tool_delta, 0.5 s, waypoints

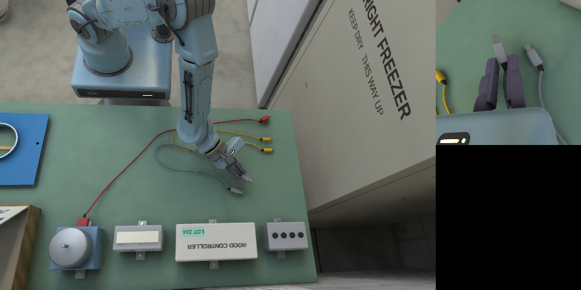R 158 800 251, 70 47 -53, -63 6 -77, 12. Camera 1653, 11 91 39, 99 -12 0

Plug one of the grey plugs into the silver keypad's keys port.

R538490521496517565488
